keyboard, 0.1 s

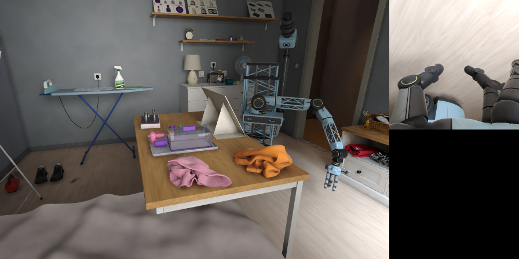R 1142 1018 1657, -13 99 1, -50 -5 -86, 48, tips 0 -37 176, 30 124 157, 0 35 178, -30 124 157. Base. Camera 1223, 0 30 95, 100 0 0

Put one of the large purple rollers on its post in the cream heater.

> x1 B 4 0 -2.6
